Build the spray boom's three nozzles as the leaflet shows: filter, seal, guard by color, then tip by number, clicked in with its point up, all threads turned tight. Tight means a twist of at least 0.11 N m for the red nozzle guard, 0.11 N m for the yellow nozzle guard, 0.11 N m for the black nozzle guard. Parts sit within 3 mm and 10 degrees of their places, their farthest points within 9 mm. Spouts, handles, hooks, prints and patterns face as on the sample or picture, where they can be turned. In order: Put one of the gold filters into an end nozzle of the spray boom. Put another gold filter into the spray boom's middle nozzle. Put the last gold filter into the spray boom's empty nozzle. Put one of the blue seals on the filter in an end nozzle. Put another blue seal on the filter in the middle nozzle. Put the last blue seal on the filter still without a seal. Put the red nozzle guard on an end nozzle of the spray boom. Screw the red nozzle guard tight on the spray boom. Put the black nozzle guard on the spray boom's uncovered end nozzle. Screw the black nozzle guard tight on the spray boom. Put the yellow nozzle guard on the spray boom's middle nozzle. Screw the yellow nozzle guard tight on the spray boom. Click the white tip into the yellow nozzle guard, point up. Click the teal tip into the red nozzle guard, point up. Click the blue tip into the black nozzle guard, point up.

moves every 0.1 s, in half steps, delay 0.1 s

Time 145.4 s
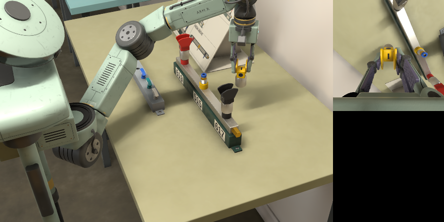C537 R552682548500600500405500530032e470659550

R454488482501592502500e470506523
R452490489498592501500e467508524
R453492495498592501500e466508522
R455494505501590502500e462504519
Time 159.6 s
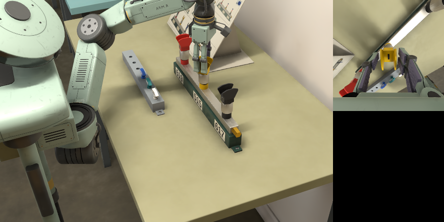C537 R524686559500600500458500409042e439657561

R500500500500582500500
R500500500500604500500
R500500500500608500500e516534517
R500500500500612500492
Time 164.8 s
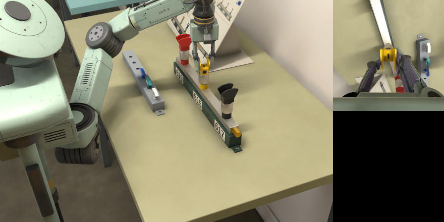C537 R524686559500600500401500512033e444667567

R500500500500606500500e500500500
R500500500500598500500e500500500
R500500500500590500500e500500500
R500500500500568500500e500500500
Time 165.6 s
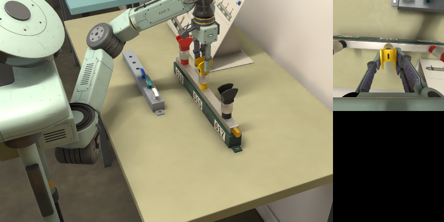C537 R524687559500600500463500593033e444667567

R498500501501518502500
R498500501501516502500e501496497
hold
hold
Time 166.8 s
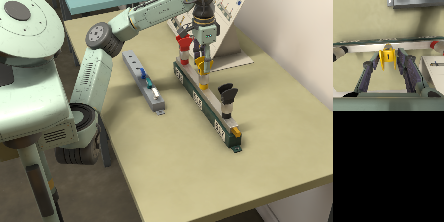C537 R524687559500600500471500596047e444667566

R500480500e501482491
R500466500e499468481
R500456500e500458474
R500456500e500458474
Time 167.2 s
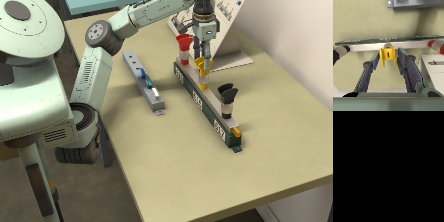C537 R524681559500600500471500596047e444661563

R500466500e500468478
R500480500e499482487
Re500492494
hold
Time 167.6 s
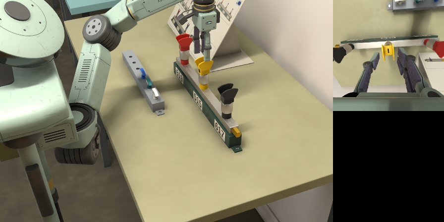C537 R524675559500600500471500596047e444656560

hold
hold
B498499500
B491494500
B480486500
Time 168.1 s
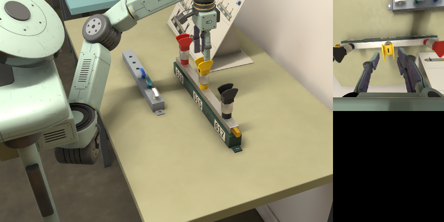C537 R524675559500600500471500596047e444656560

B470478500
B461471500
B455466500
B451463499
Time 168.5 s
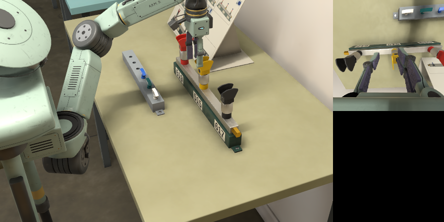C537 R514675545500600500471500596047e433656542

B448461499
B447461500
B450463500
B455467500
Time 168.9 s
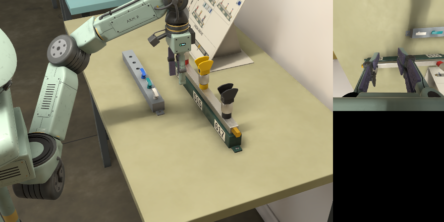C537 R499675521500600500471500596047e418656519

B462471500
B470477500
B478484500
B488492500
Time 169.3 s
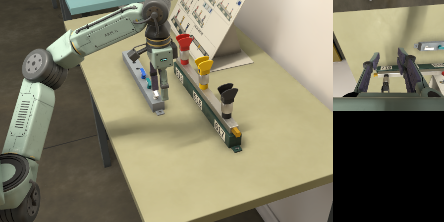C537 R489675504500600500471500596047e409656504

hold
hold
hold
hold
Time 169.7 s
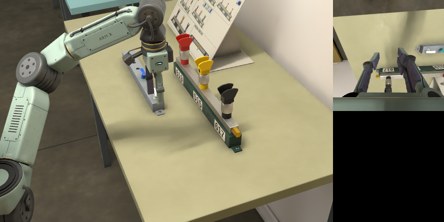C537 R488675503500600500471500596047e408656503

hold
hold
hold
R498508516500502500481
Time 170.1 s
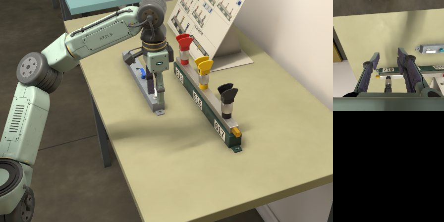C537 R488675503500600500471500596047e408656504

R496518534499508503500e499510507
R494544554497522510500e502514510
R494568565498540516500e509520512
R493586574499560524500e518518508
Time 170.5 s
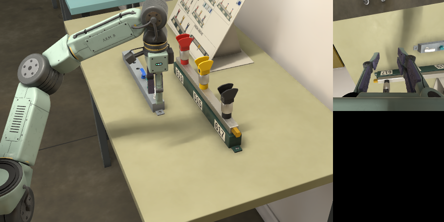C537 R487684513493600499488500599047e409660506

R490586577504574531500e527512502
R490566577508582531500e530504494
R490542577513582532500e525502492
R491508579518584529500e516494491
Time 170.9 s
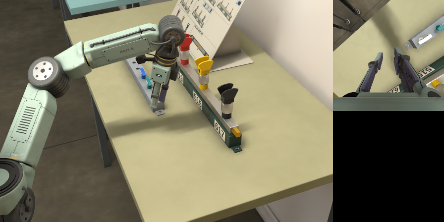C537 R485698528475596510537500593027e413662506

R492484578521582526500e499486492
R494480578523578521500e479484496
R494492578526574518500e460492507
R496510571522556511500e458516523
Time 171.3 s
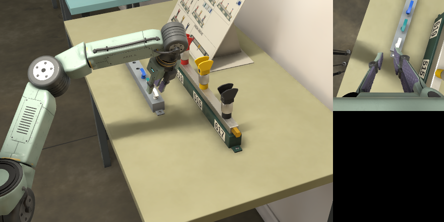C537 R483697547474586543586500552028e412660505

R495522562516538507500e465530527
R497526546508520503500
R499520530
R500510515502502499500
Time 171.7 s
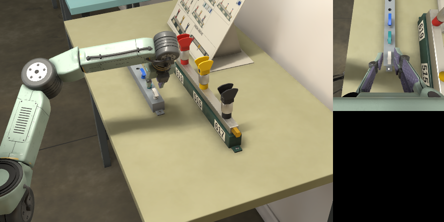C537 R482701557480582553594501535028e407664509

hold
hold
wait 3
R499498498
hold
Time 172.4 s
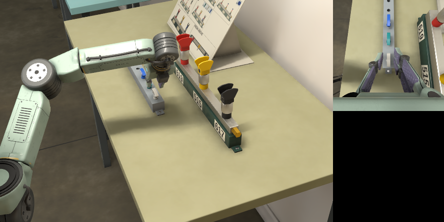C537 R482702558480582554594500535028e407665509

hold
hold
R501514502
R501526502
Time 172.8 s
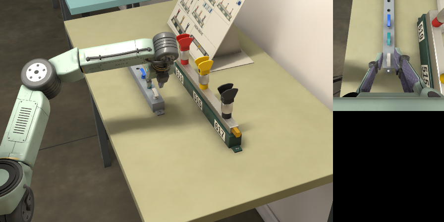C537 R482702558480582554594500535028e406665509

R501534502
R500534500
R500528500
R500520500
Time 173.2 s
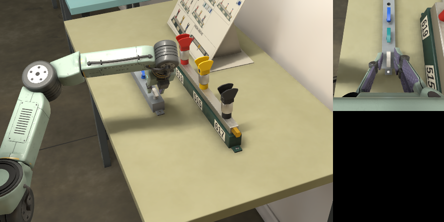C537 R482709558480582554594500535028e406669511

hold
hold
R500500500500500500472
hold
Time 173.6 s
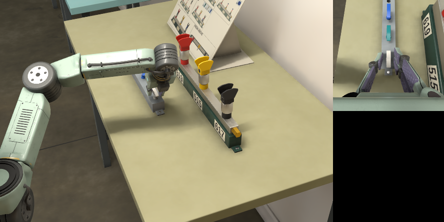C537 R482711558480582554594500535026e406669512

hold
hold
hold
hold
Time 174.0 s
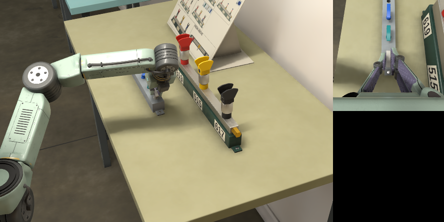C537 R482711558480582554594500535010e406669512

hold
hold
hold
hold
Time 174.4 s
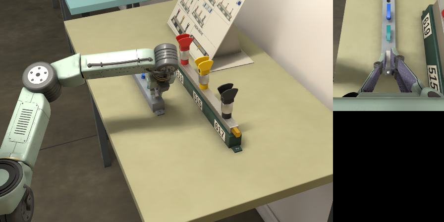C537 R482711558480582554594500535010e406669512

R500480500e501486493
R500460500e504478488
R499446498e507476486
R501450497497496499500e513482489
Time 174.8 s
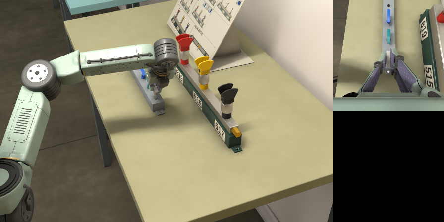C537 R482705558480582554594500535010e406667510

R507458495484482493500
R512470491471466486500
R517482489460450475500
R520488486454440465500
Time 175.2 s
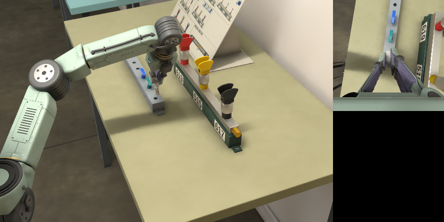C537 R484697557479591537586500551010e412666508

R522490485453434456500
R523494487457434452500e493520509
R525496486465434445500e445520528
R525494488473434442500e402532539
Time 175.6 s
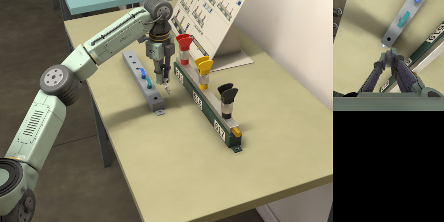C537 R490695553508600497547499588010e415672511

R526492490479432435500e371544543
R527492492486434432500e360556536
R525492492494434431500e352560522
R526492494502436435500e365552506
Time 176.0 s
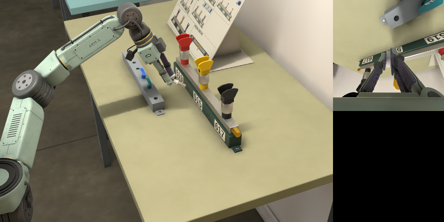C537 R495694551549587499504499600010e395679517

R527492493509442441500e393534495
R527492493510452451500e425516491
R527494493509470468500e465504494
R525496497506486483500e493500499
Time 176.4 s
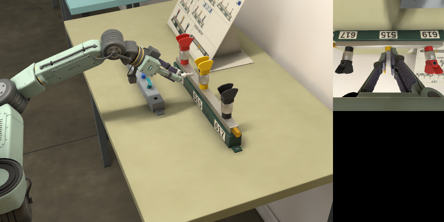C537 R501692550574560530463500593010e372686517

R515500500503494492500
hold
hold
hold
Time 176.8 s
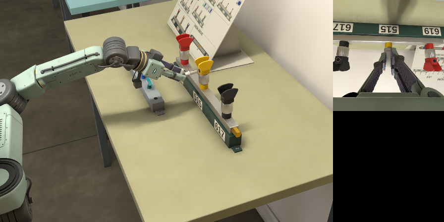C537 R503692550575557533460500592010e372686517

R508500503
R516500507
R518502508
R518502508
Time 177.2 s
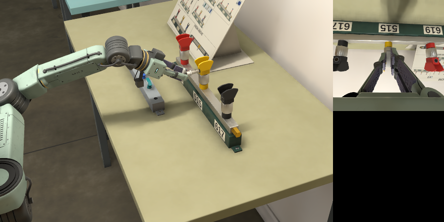C537 R505692551575557532460500592010e374686517

R518500508
R516500507
R508500503
hold
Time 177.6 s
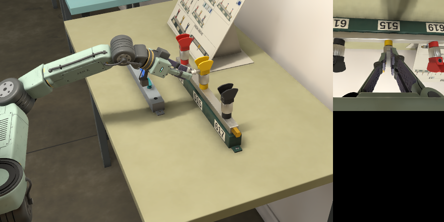C537 R509692553575557533460500592010e378686518

hold
R510500503
R518500508e515494500
R521500509
R518500508
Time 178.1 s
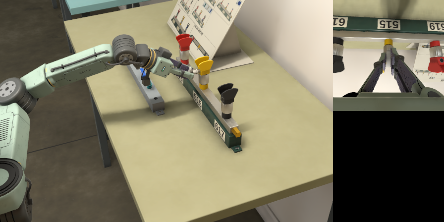C537 R511692554575557533460500592010e381685518

R518500508
R519500510
R521500509
R518500508
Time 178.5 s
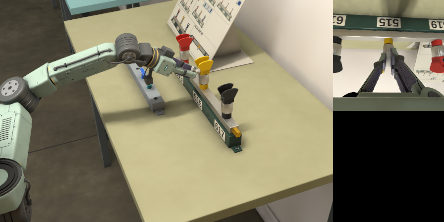C537 R512692554575558532460500592010e382686519

R509502507501504497500
R502500506501508497500
R501500504501508497500
R503500503
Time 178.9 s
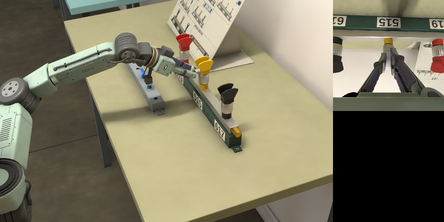C537 R512692554576558530463500593010e382687519

hold
hold
R503500503502502499516
hold
hold
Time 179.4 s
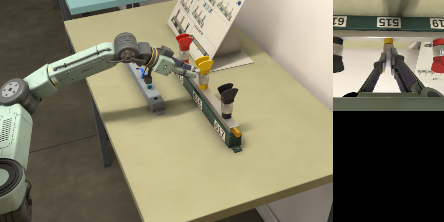C537 R512692554576558530463500593011e382687519

hold
hold
hold
R490500496500500500504
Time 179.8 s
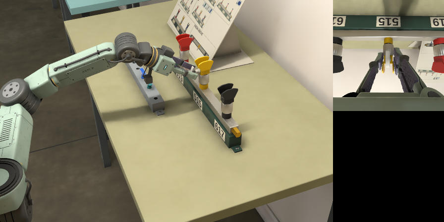C537 R512692555577557530464500593026e382688519

R474500489e474494495
R460500490497510510500
R447502497493526524500
R449504507490540540500
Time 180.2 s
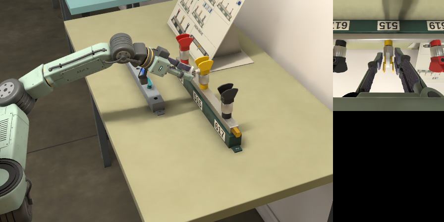C537 R506692553575561525469499595030e378687518

R457506515491552553500
R464504517496560560500
R467506520503560561497
R468508521507560562500
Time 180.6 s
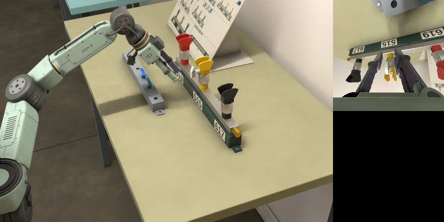C537 R497693556555584500502499600030e392682518

R466518522516562562500
R465526525525566563500
R464512527534566559500
R464494529542566557500e538472470
